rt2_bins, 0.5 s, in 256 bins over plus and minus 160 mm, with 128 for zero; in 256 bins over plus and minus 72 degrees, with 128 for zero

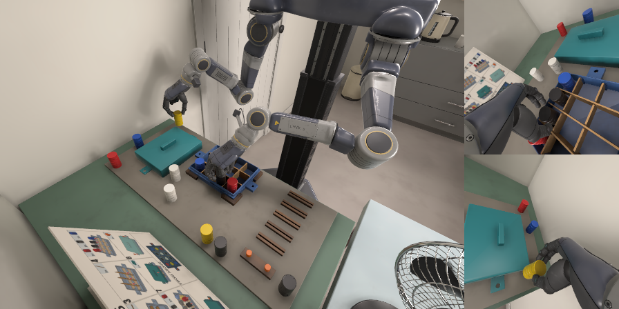R 398 -399 125, -1 0 -100, 78 -63 0, 27, tips 15 26 124, 24 68 125, 6 68 125, -10 43 56, -22 42 51. L 512 -61 82, 3 1 -100, -87 50 -2, 41, tips 15 -19 124, 24 -75 125, 6 -75 126, -10 -42 57, -22 -41 52. Base. Camera 888 269 656, -57 -43 -70, -62 79 2

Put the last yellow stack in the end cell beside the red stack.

0 148 202 129 128 127 191 223 127 127 128 128 128 128 129 129 128 128 128 128 128 128 128 200 169 151 128 130 114 107 128 129 128 128 128 128 128 128 128 128 128 132 128 130 132 128 128 128
